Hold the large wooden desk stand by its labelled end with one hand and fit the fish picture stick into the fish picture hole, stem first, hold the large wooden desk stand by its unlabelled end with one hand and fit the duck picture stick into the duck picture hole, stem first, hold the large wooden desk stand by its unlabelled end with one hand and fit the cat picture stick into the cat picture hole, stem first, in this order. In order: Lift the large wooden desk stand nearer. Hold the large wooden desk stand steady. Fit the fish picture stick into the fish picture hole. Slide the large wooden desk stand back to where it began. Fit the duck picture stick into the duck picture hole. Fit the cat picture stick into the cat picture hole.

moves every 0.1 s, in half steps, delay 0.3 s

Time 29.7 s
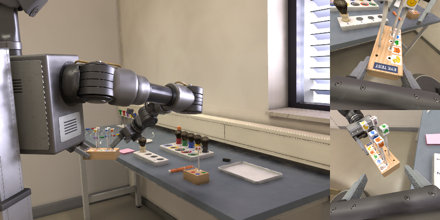C508 R442584637433562541553500585095e519528555 L407598649582556488486501401070e309547611

R501508510500478498500 L498498499
R501504504500486498500
L500498500500500500500
R500500500
hold
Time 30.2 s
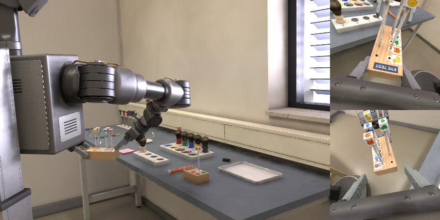C508 R442587641426564520526500597095e509524566 L407598649581556481477501403070e314543613

hold
hold
hold
R488512501
R476526504502500501500
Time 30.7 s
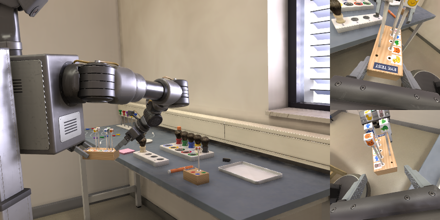C508 R442588641425564518524500597095e507523567 L407598649581556481477501403070e314543613

R463534507
R461534510500500502500
R461532510
R469526508
R476518504
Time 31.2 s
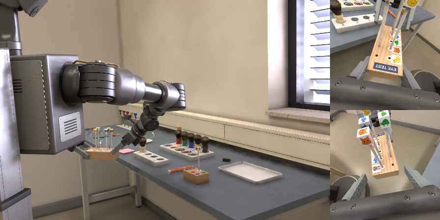C508 R436593642425563519523499597095e504526569 L407598649581556481477501403070e314543613

R486512502
hold
hold
R500498500500500500460
R500498500500500500460
